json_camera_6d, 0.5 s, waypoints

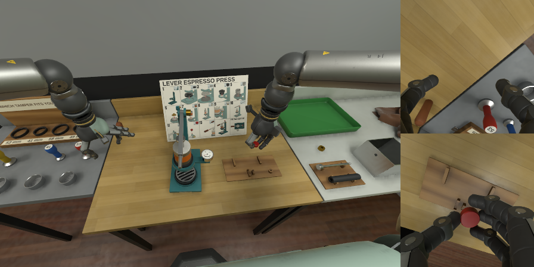R 217 40 624, -2 66 75, 84 -40 37, 20, tips 0 -16 143, 23 11 144, 0 21 147, -23 9 145. L -363 56 615, -1 65 76, -69 55 -48, 74, tips 0 47 145, 23 -102 129, 0 -45 146, -23 -101 131. Base. Camera 642, 0 -67 -74
{"right": {"position": [0.217, 0.040, 0.624], "rotation": [-0.544, -0.637, 0.546, 0.839, -0.396, 0.374], "gripper": 0.020, "thumb": [0.000, -0.016, 0.143], "index": [0.023, 0.011, 0.144], "middle": [0.000, 0.021, 0.147], "ring": [-0.023, 0.009, 0.145]}, "left": {"position": [-0.363, 0.056, 0.615], "rotation": [0.728, 0.528, -0.437, -0.685, 0.549, -0.479], "gripper": 0.074, "thumb": [0.000, 0.047, 0.145], "index": [0.023, -0.102, 0.129], "middle": [0.000, -0.045, 0.146], "ring": [-0.023, -0.101, 0.131]}, "base": [0.000, 0.000, 0.000]}

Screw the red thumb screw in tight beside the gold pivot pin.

{"right": {"position": [0.095, -0.053, 0.544], "rotation": [-0.503, -0.659, 0.559, 0.864, -0.363, 0.349], "gripper": 0.005, "thumb": [0.000, -0.009, 0.141], "index": [0.023, 0.010, 0.145], "middle": [0.000, 0.009, 0.143], "ring": [-0.023, 0.009, 0.145]}, "left": {"position": [-0.363, 0.056, 0.615], "rotation": [0.728, 0.528, -0.437, -0.685, 0.550, -0.478], "gripper": 0.075, "thumb": [0.000, 0.047, 0.145], "index": [0.023, -0.103, 0.129], "middle": [0.000, -0.046, 0.146], "ring": [-0.023, -0.103, 0.128]}, "base": [0.000, 0.000, 0.000]}
